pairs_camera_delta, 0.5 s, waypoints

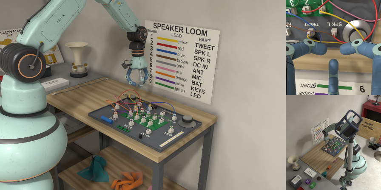R -19 -46 1355, 3 95 31, -27 -29 92, 26, tips 0 -21 132, 18 10 133, -18 11 132. Base. Camera 603, 2 -92 -39

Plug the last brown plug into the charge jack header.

position x=-39 y=-26 z=+68 rotation rx=+4.3 ry=-36.8 rz=-14.5 grip=+1 thumb thumb_x=+0 thumb_y=+0 thumb_z=+0 index index_x=+0 index_y=+0 index_z=-1 middle middle_x=+0 middle_y=+0 middle_z=+0 | base forward=+0 left=+0 turn_left=+0.0
